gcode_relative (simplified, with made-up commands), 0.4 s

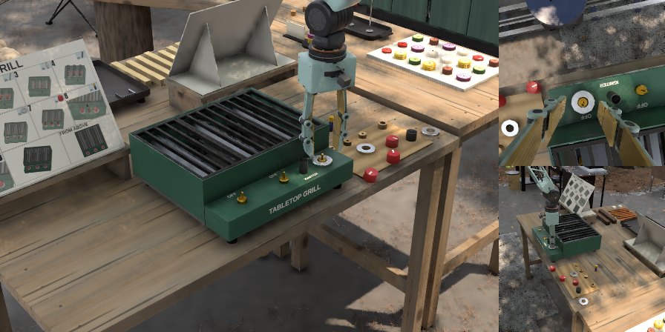R 712 58 144, 0 0 -100, 34 94 0, 66. Base. Camera -402 1243 1043, 66 -55 -51, -65 -76 -2

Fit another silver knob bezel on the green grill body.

G91 G1 X8.8 Y-35.6 Z53.6 A0.0 B-0.1 C0.0 S74.2
